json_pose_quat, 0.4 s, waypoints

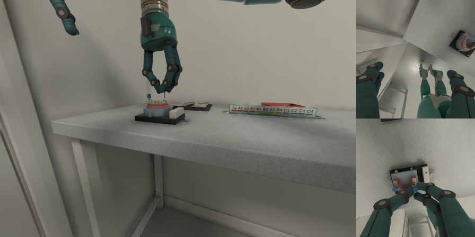R 500 -4 88, -1 -7 -100, -53 -85 7, 0, tips 0 -11 145, 12 9 146, -12 3 145. L 452 231 192, 0 0 -100, 0 -100 0, 126, tips 0 75 145, 12 -74 147, -12 -74 147. Base. Camera 186 -10 83, 96 -10 -24, -11 -99 0
{"right": {"position": [0.500, -0.004, 0.088], "rotation": [0.036, 0.961, -0.274, 0.007], "gripper": 0.000, "thumb": [0.000, -0.011, 0.145], "index": [0.012, 0.009, 0.146], "middle": [-0.012, 0.003, 0.145]}, "left": {"position": [0.452, 0.231, 0.192], "rotation": [0.001, -1.000, 0.001, 0.000], "gripper": 0.126, "thumb": [0.000, 0.075, 0.145], "index": [0.012, -0.074, 0.147], "middle": [-0.012, -0.074, 0.147]}, "base": [0.000, 0.000, 0.000]}

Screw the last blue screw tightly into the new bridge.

{"right": {"position": [0.502, -0.004, 0.091], "rotation": [0.036, 0.962, -0.270, 0.007], "thumb": [0.000, -0.008, 0.144], "index": [0.012, 0.004, 0.144]}}
